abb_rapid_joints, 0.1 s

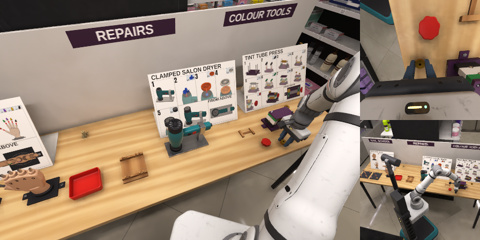R joints 20 38 102 0 40 35, 569 -184 18, 0 0 -100, 82 57 0, 25. Torso joints 479. Base. Camera 1 170 669, 65 17 -74, 25 -97 0
MoveAbsJ [19.9,37.9,102.3,0.2,40.1,35.4], vmax, fine, tool0;
g_MoveTo 25.1;
Set_torso [478.6];
Set_base [0.0,0.0,0.0];

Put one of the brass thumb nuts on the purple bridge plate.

MoveAbsJ [19.9,35.4,101.9,0.2,42.8,35.5], vmax, fine, tool0;
g_MoveTo 14.0;
Set_base [0.2,0.0,0.0];
